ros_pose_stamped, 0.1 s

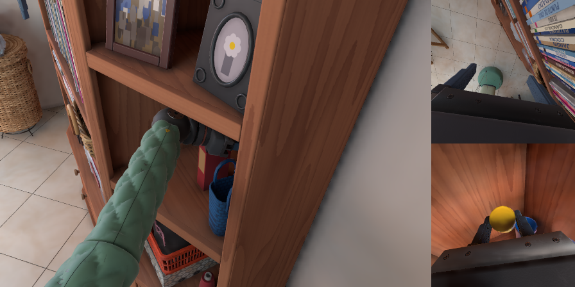R 587 -951 238, 41 -87 -26, -90 -44 6, 49. L 828 -82 341, 0 0 -100, 0 -100 0, 110. Camera -59 -995 754, 75 16 -64, 27 -96 7
right_pose: {position: {x: 0.5870, y: -0.9515, z: 0.2380}, orientation: {x: 0.684, y: -0.404, z: 0.502, w: 0.343}}
right_gripper: {position: 0.0486}
left_pose: {position: {x: 0.8283, y: -0.0816, z: 0.3412}, orientation: {x: -1.000, y: 0.001, z: 0.001, w: 0.001}}
left_gripper: {position: 0.1100}

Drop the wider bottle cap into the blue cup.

right_pose: {position: {x: 0.5889, y: -0.9938, z: 0.2285}, orientation: {x: 0.668, y: -0.450, z: 0.458, w: 0.376}}
right_gripper: {position: 0.0437}
left_pose: {position: {x: 0.8284, y: -0.0820, z: 0.3411}, orientation: {x: -1.000, y: 0.001, z: 0.001, w: 0.002}}
